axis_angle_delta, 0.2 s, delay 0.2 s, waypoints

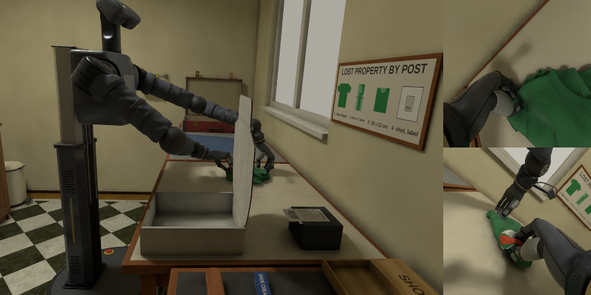R 544 80 33, 53 4 -85, 84 6 53, 1, tips 17 43 123, 21 59 126, 4 58 126, -13 52 122, -28 54 109. L 702 148 19, -24 0 -97, -97 1 24, 12, tips 15 -34 124, 21 -61 125, 4 -63 125, -12 -61 122, -27 -63 110. Base. Camera 495 -1186 442, 0 97 -23, 100 1 5

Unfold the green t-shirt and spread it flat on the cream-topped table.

right position: 0.0 0.0 0.0; rotation: -0.57 0.40 0.72 0.7; gripper: 0.0; thumb: 0.2 2.4 -1.3; index: -0.1 -1.8 -0.7; middle: 0.1 -1.0 -0.4; ring: 0.0 0.0 0.0; little: 0.0 0.0 0.0
left position: -0.3 -0.1 0.0; rotation: -0.08 1.00 0.00 2.6; gripper: 0.0; thumb: 0.3 -2.5 -1.0; index: -0.1 1.3 -0.4; middle: 0.0 0.7 -0.3; ring: 0.0 0.4 0.0; little: 0.0 0.4 0.0
base: 0.0 0.0 0.0
